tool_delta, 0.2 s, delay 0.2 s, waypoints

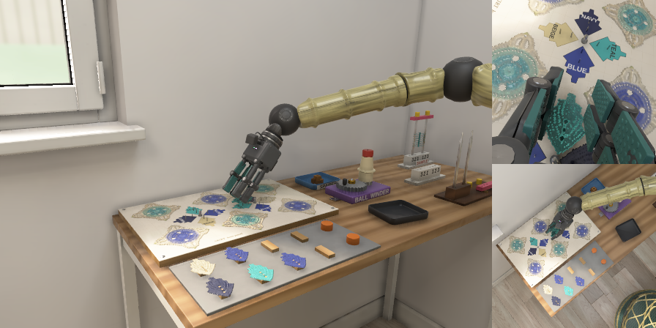R -22 328 919, -55 76 -35, -55 -1 84, 35. Base. Camera 390, 0 27 96, 100 0 0

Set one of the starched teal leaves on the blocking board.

R496500502500501501496 B499500500
